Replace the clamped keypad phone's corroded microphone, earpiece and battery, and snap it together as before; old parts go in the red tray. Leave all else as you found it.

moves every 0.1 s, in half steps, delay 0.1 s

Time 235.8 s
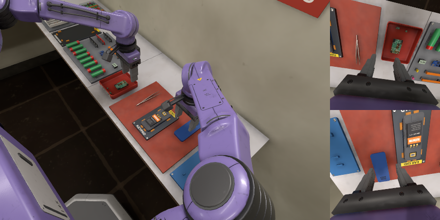C553 R528646343499600500438499578060e521568263 L473641395500600500438500578050e393568381

hold
R506512499
hold
hold
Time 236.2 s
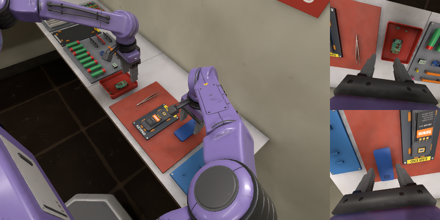C553 R531649342500600500438500578060e523570262 L473641395500600500438500578050e393568381

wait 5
R500506500
R500514500
R500528500
R500536500
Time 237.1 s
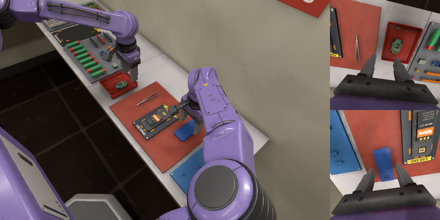C553 R531650343500600500438500578060e523570262 L473641395500600500438500578050e393568381

R498536499
R498528499
R498518499
hold
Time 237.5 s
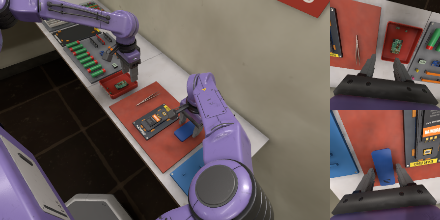C553 R531655342500600500438500578060e524573263 L474641395500600500438500578050e393568381

hold
hold
R500500500500500500480
hold
